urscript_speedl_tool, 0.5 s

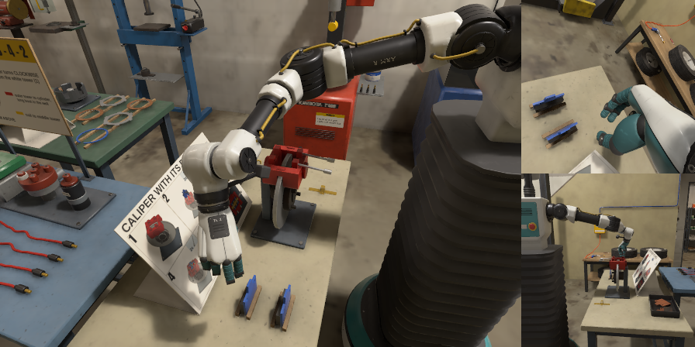R -80 527 388, -5 99 14, 24 14 -96, 22, tips 15 29 124, 24 65 125, 7 66 125, -10 40 66, -21 39 60. Base. Camera 1490, -2 60 80, 100 4 0

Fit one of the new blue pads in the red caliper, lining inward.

speedl(in_tool([0.003, -0.005, -0.001, -0.01, 0.00, 0.00]), a=5)
rq_move(197)
set_thumb([0.000, 0.000, 0.000])
set_index([0.000, 0.000, 0.000])
set_middle([0.000, 0.000, 0.000])
set_ring([0.000, 0.000, 0.000])
set_little([0.000, 0.000, 0.000])
set_base([-0.002, -0.001, -0.003])
